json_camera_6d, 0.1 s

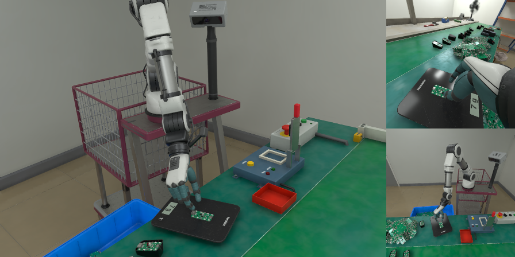R 4 206 992, 42 88 20, -40 38 -83, 15, tips 15 25 125, 15 68 126, 6 43 75, -10 40 66. Camera 646, -5 -92 -40
{"arm": {"position": [0.004, 0.206, 0.992], "rotation": [0.811, -0.272, -0.518, -0.405, 0.378, -0.832], "gripper": 0.015, "thumb": [0.015, 0.025, 0.125], "index": [0.015, 0.068, 0.126], "middle": [0.006, 0.043, 0.075], "ring": [-0.010, 0.040, 0.066]}}

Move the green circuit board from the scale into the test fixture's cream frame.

{"arm": {"position": [0.007, 0.207, 0.993], "rotation": [0.811, -0.272, -0.518, -0.405, 0.378, -0.832], "gripper": 0.015, "thumb": [0.015, 0.025, 0.125], "index": [0.016, 0.068, 0.126], "middle": [0.006, 0.043, 0.075], "ring": [-0.010, 0.040, 0.066]}}
